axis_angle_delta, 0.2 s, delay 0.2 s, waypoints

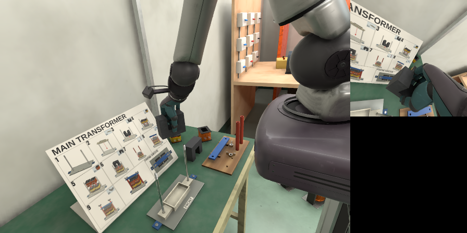R 460 3 232, -1 -1 -100, 88 -48 0, 34, tips 16 21 124, 20 70 126, 4 70 126, -12 69 122, -28 69 109. Base. Camera 85 463 539, 55 -72 -42, -82 -56 -12

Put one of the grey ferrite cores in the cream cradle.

position: -5.7 9.1 -0.7; rotation: 0.00 -0.01 1.00 30.2; gripper: 2.0; thumb: -0.2 3.5 -1.3; index: 0.0 -1.9 -0.5; middle: 0.0 -1.1 -0.3; ring: 0.1 -0.5 -0.1; little: 0.0 -0.1 0.0
base: 0.0 0.0 0.0
